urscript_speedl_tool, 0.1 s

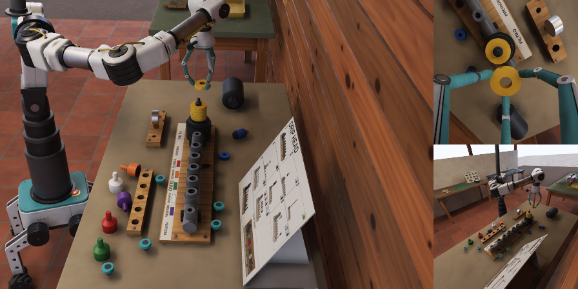R -32 816 1579, 1 100 1, -44 0 90, 51, tips 0 -32 199, 28 16 199, -27 16 199. Base. Camera 1024, 1 56 83, 100 -2 0

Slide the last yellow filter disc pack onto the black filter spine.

speedl(in_tool([0.060, -0.062, 0.057, -0.01, -0.02, -0.03]), a=5)
rq_move(201)
set_thumb([0.000, 0.000, 0.000])
set_index([0.000, 0.000, 0.000])
set_middle([0.000, 0.000, 0.000])
set_base([0.000, 0.000, 0.00])
